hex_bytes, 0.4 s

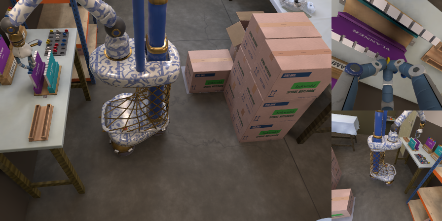R -666 990 993, 0 100 1, 12 1 -99, 0, tips 0 -8 145, 4 5 144, -6 6 144. Base. Camera 1915, 4 80 59, 100 -6 0

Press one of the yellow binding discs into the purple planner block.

8037FC864800800800BCD8007F08047EF8027EF800800800800800800
